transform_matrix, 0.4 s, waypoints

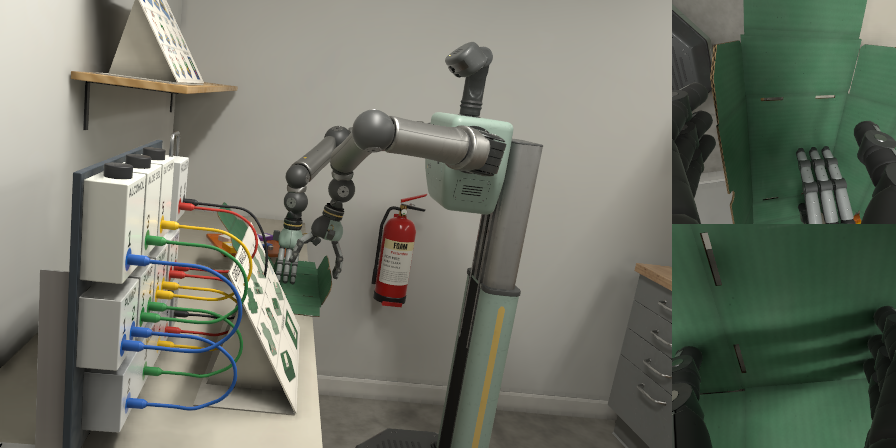R 541 -68 867, 1 1 -100, 3 100 1, 126, tips 0 -76 145, 23 75 146, 0 74 146, -23 74 147. L 466 126 958, 21 0 -98, 98 -4 21, 114, tips 0 67 145, 23 -65 147, 0 -65 147, -23 -65 147. Base. Camera 579 1816 1451, -9 -97 -21, -99 6 13
right matrix: -0.999 0.033 0.013 0.541 0.033 0.999 0.005 -0.068 -0.013 0.006 -1.000 0.867; gripper: 0.126; thumb: 0.000 -0.076 0.145; index: 0.023 0.075 0.146; middle: 0.000 0.074 0.146; ring: -0.023 0.074 0.147
left matrix: 0.034 0.978 0.207 0.466 0.999 -0.035 0.002 0.126 0.009 0.207 -0.978 0.958; gripper: 0.114; thumb: 0.000 0.067 0.145; index: 0.023 -0.065 0.147; middle: 0.000 -0.065 0.147; ring: -0.023 -0.065 0.147
base: 0.000 0.000 0.000

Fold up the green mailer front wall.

right matrix: -0.999 0.036 0.002 0.535 0.036 0.999 0.006 -0.070 -0.002 0.006 -1.000 0.854; gripper: 0.118; thumb: 0.000 -0.069 0.147; index: 0.023 0.069 0.148; middle: 0.000 0.069 0.148; ring: -0.023 0.071 0.148
left matrix: 0.116 0.993 0.004 0.518 0.993 -0.116 0.005 0.198 0.006 0.004 -1.000 0.932; gripper: 0.116; thumb: 0.000 0.068 0.145; index: 0.023 -0.066 0.147; ring: -0.023 -0.066 0.147
base: 0.000 0.000 -0.001
